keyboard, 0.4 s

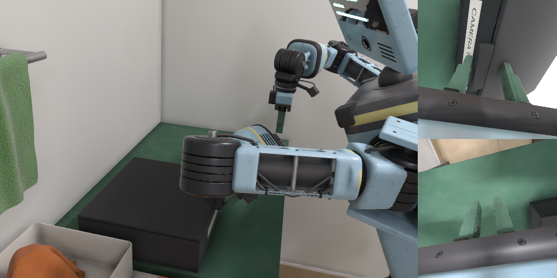R 249 415 1075, 0 100 0, -22 -1 -98, 20. L 48 533 819, -61 78 14, -76 -63 17, 43. Base. Camera 629, 2 40 92, 100 -6 0

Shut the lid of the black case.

L> r2 w1
